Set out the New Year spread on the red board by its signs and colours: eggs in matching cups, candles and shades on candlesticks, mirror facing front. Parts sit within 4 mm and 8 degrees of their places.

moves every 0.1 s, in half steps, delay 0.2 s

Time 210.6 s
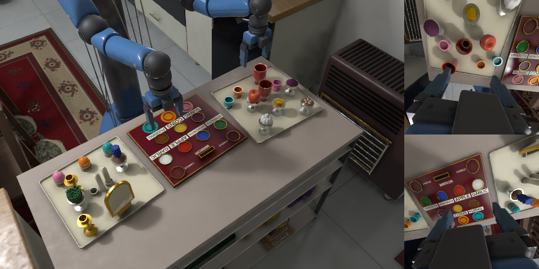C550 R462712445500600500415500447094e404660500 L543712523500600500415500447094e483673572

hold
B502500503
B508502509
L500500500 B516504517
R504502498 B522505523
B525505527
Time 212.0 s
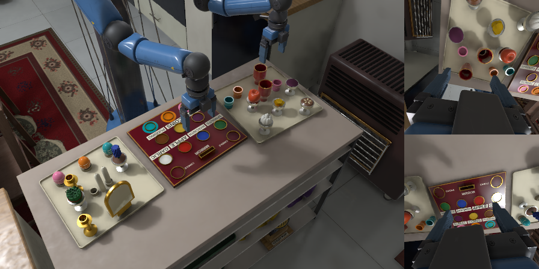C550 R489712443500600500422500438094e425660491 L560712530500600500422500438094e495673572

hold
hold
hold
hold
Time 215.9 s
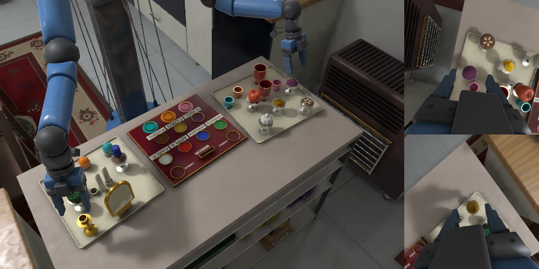C550 R402721367505594466401500485061e387658466 L586724524522594473422500438070e502670575

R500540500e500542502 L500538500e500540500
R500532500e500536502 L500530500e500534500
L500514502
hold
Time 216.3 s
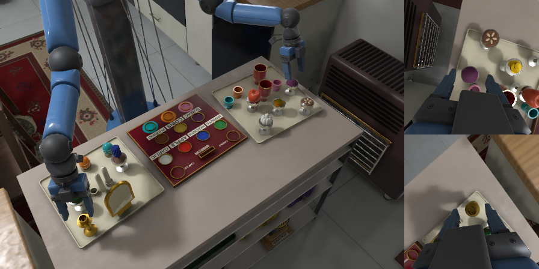C550 R402730368505594466401500485061e387667466 L586733524522594473422500438070e502679575

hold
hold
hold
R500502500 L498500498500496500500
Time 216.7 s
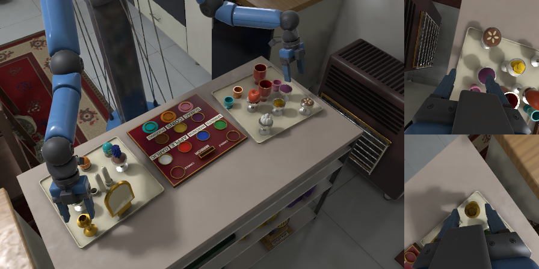C550 R402732368505594466401500485061e387669466 L586735524522594473422500438070e502681575

L494498496500490500500
L490498492502484500500
L488498490502480500500
L488496490500478500500
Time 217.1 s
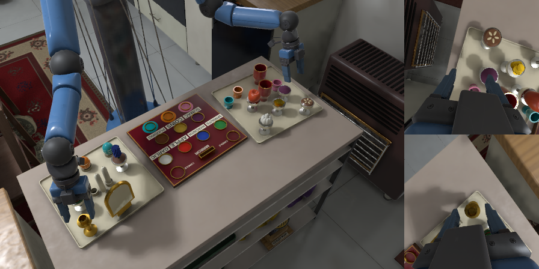C550 R402732368505594466401500485061e387669466 L586735524522594473423500436070e501682574

L488498490500478500500
L492502492500482500500
L494502494500488500500
L496502498500494500500
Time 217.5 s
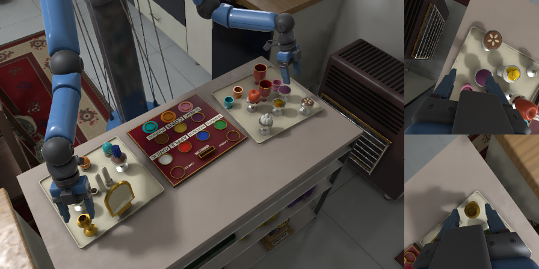C550 R402732368505594466401500485061e387669466 L583734522526594479436501423070e498683573

hold
L500500500500498500500
hold
hold
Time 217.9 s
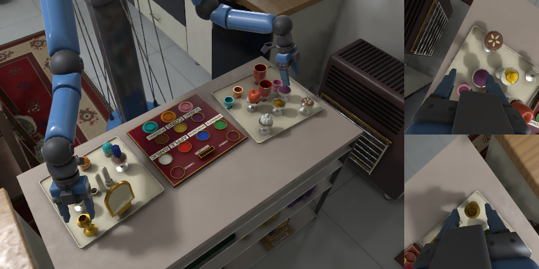C550 R402732368505594466401500485061e387669466 L582735521528594480440501420070e497683573

hold
hold
L490498492
L482496482498500500500
L478496476
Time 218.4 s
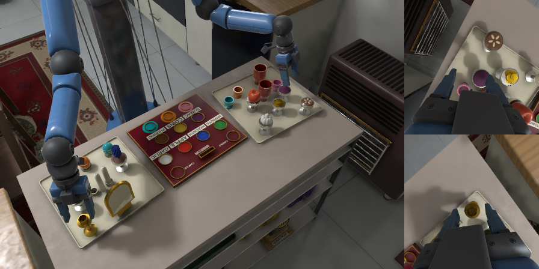C550 R402732368505594466401500485061e387669466 L582735520528594480441501419070e497683573

L478500476
L484502484
L492502492
L496500498
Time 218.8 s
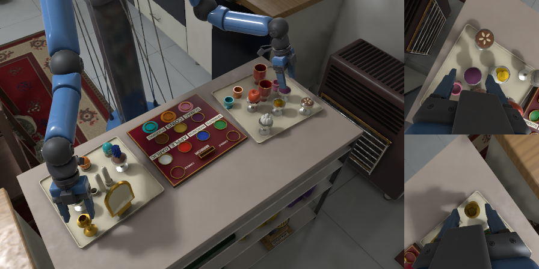C550 R402732368505594466401500485061e387669466 L578734515528594480441500419070e495683572

L498500500
hold
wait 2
L500512500500502502500
L500528500
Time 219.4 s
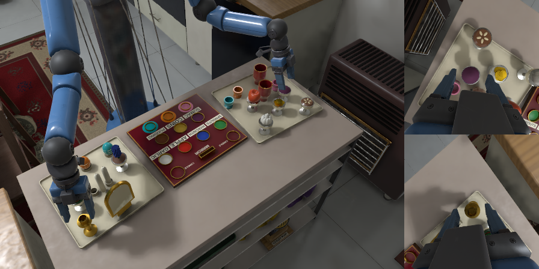C550 R402732368505594466401500485061e387669466 L577735515528594480441500419070e495684571

L500542500
L500550500
L498540500
L498524500
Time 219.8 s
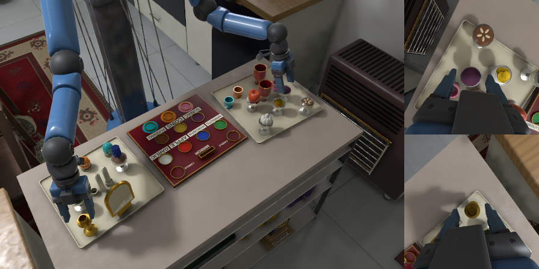C550 R402732368505594466401500485061e387669466 L577740514527594479440499420070e495683571

L500512500
hold
hold
L500498502500500500477
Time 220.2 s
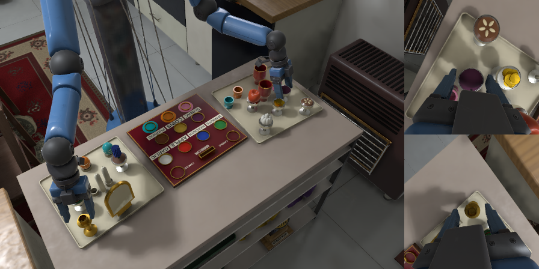C550 R402732368505594466401500485061e387669466 L577747514527594479440499420070e495683571

hold
hold
hold
hold
hold
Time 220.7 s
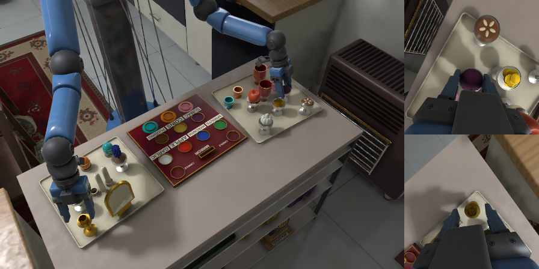C550 R402732368505594466401500485061e387669466 L577747514527594479440499420052e495683571

L498498500
L498488500
L500472500
L498452500
L494434500
L488416496
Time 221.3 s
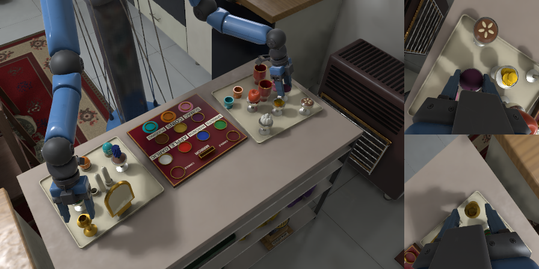C550 R402732368505594466401500485061e387669466 L577744514527594479440499420051e495683571

L476410494500502500500
L450428485500504500500
L422454476500506500500
L409472472500508500500
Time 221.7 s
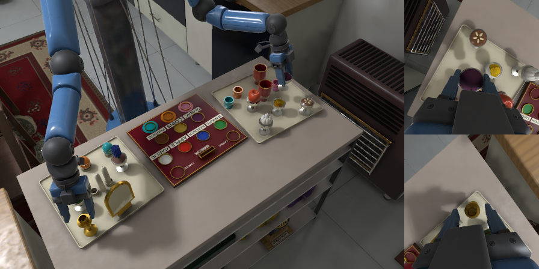C550 R402732368505594466401500485061e387669466 L574727514527594479440499420051e493684571

L405482472500510500500
L403490472500510500500
L403496470500508500500
L401500470500508502500
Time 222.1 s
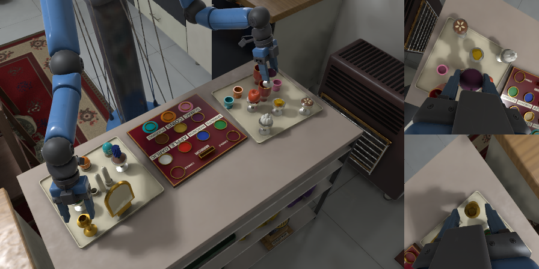C550 R402732368505594466401500485061e387669466 L555719508526594478435500424051e484687573

L403504472500508502500
L405514472500508500500
L407526472498508500500
L408534474498508502500
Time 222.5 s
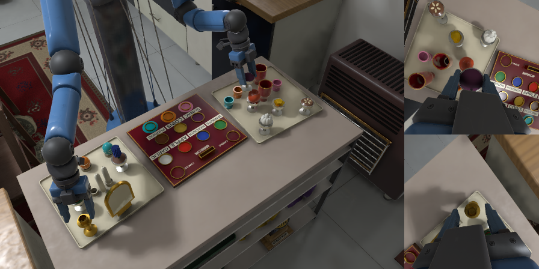C550 R402732368505594466401500485061e387669466 L533719501525594476431500428051e474690576

L410538474500508502500
L410538474500508500500
L412540474500508500500
L414538476500508502500
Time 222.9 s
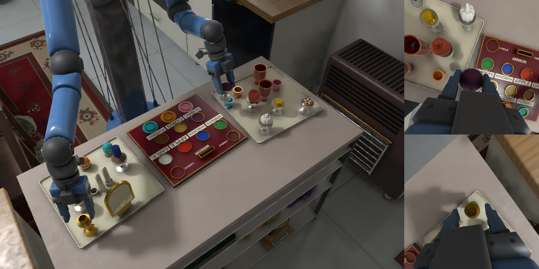C550 R402732368505594466401500485061e387669466 L513726495523594475427500432051e468691580

L422534478500508502500
L440528483
L458522489498504500500
L476514494
